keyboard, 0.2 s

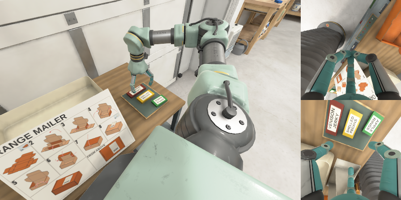R -58 477 529, 0 100 -1, 59 -1 -81, 98, tips 0 -57 147, 49 28 147, -49 28 147. L -404 387 -193, 0 100 0, -96 0 -29, 0, tips 0 7 146, 7 -4 147, -6 -4 147. Base. Head -57 49. Camera 1492, 0 75 66, 100 0 0

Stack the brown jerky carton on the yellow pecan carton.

R> a7 f25 w32 q3
